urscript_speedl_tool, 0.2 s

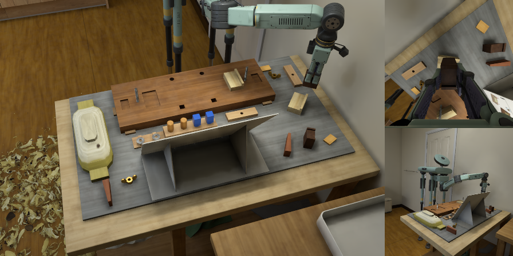R 450 933 1013, 0 100 -1, -32 0 -95, 29. Base. Camera 1120, 1 78 63, 100 -1 0

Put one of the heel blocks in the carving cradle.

speedl(in_tool([-0.219, -0.108, 0.069, 0.00, 0.03, 1.11]), a=5)
rq_move(211)
set_base([0.000, 0.000, 0.00])
